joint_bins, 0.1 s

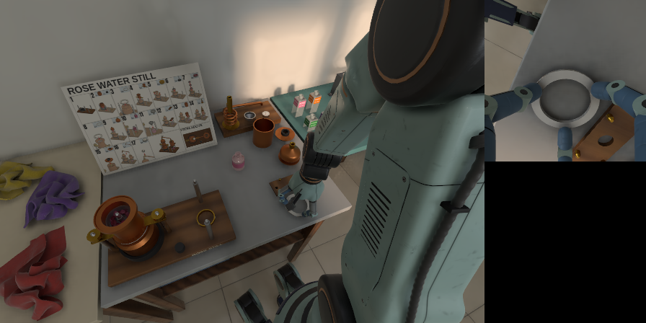R joints 31 6 143 15 22 -34, 224 -148 21, 1 0 -100, 98 -18 1, 62, tips 0 -37 146, 35 20 146, -35 20 146. Torso joints 184. Base. Camera 43 170 627, 53 -33 -78, -52 -85 0

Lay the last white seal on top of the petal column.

126 118 126 122 139 136 84 128 129 128 127 127 128 129 127 128 128 128 128 128
